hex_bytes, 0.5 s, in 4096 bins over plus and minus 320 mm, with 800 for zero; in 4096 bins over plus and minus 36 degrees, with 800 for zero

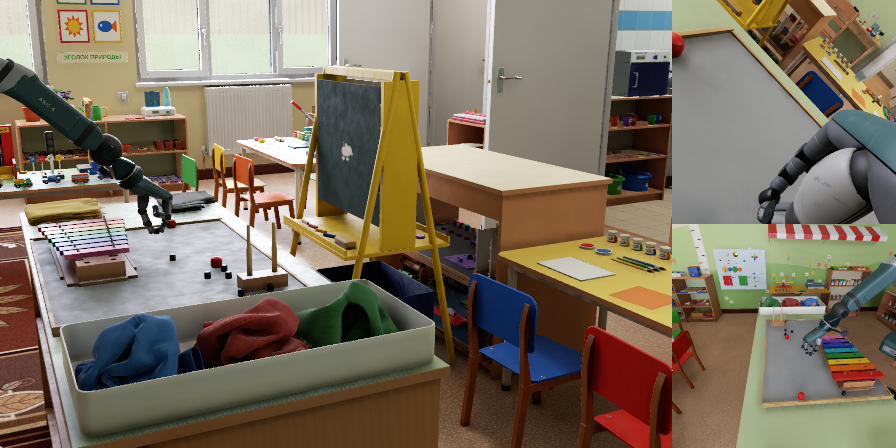R -449 466 1790, 0 100 0, 87 0 50, 3, tips 15 33 124, 16 57 125, 7 44 64. Base. Camera 534, 0 25 97, 100 0 0

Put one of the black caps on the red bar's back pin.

A3B6BB74B7E78045EBFFF8008008008008008008008077FD800800800
